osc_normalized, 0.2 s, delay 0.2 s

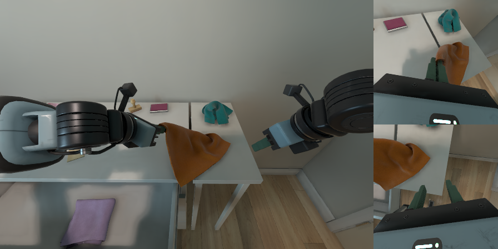R 470 -223 943, 38 14 -91, 34 -94 0, 50. L 521 82 954, 64 -43 -64, -56 -83 0, 3. Base. Head 0 42. Camera 221 0 1244, 74 0 -67, 0 -100 0

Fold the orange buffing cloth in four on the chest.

[0.003, 0.072, -0.004, -0.013, 0.049, 0.012, 0.09, 0.104, 0.071, -0.031, 0.015, 0.013, 0.017, 0.94, 0.000, 0.000, 0.000, 0.000, 0.000]
